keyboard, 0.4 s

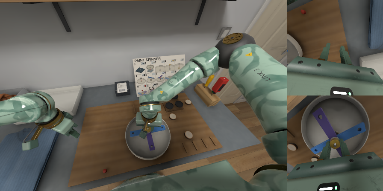R 23 487 214, 0 100 -1, -100 0 7, 29. L -320 433 167, 0 100 0, -95 0 32, 32. Base. Head -12 47. Camera 601, 0 73 68, 100 0 0

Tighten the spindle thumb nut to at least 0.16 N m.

R> d1 e50 x11
